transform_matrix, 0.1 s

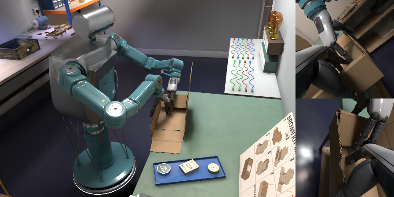R 472 -47 797, -20 -27 -94, 58 74 -34, 96, tips 15 -11 123, 21 106 124, 4 107 125. L 510 76 803, 2 -18 -98, -11 98 -18, 77, tips 16 -1 126, 21 -100 126, 4 -86 125. Base. Camera 808 -1097 1582, -30 80 -52, 95 31 -8
right matrix: -0.793 0.576 -0.197 0.472 0.609 0.745 -0.273 -0.047 -0.010 -0.337 -0.942 0.797; gripper: 0.096; thumb: 0.015 -0.011 0.123; index: 0.021 0.106 0.124; middle: 0.004 0.107 0.125
left matrix: -0.994 -0.106 0.022 0.510 -0.108 0.978 -0.178 0.076 -0.003 -0.179 -0.984 0.803; gripper: 0.077; thumb: 0.016 -0.001 0.126; index: 0.021 -0.100 0.126; middle: 0.004 -0.086 0.125
base: 0.000 0.000 0.000

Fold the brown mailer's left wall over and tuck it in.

right matrix: -0.796 0.562 -0.223 0.472 0.605 0.740 -0.295 -0.047 -0.001 -0.370 -0.929 0.787; index: 0.021 0.105 0.124; middle: 0.004 0.128 0.120
left matrix: -0.994 -0.107 0.010 0.510 -0.108 0.991 -0.083 0.079 -0.001 -0.084 -0.996 0.794; gripper: 0.076; middle: 0.004 -0.085 0.125
